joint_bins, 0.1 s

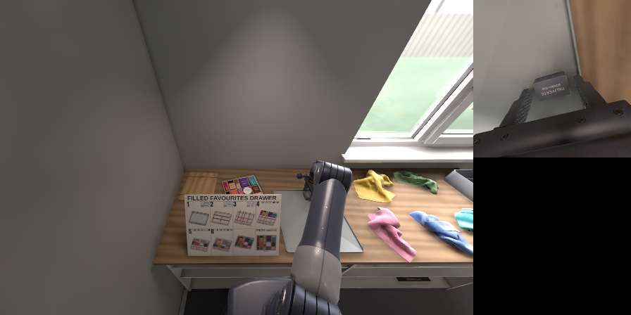R joints 28 79 39 0 62 -119, 622 -294 30, 0 0 -100, 100 2 0, 72. Torso joints 589. Base. Camera 27 151 825, 77 -1 -64, -1 -100 0

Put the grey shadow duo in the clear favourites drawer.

128 128 128 128 128 128 167 128 128 128 128
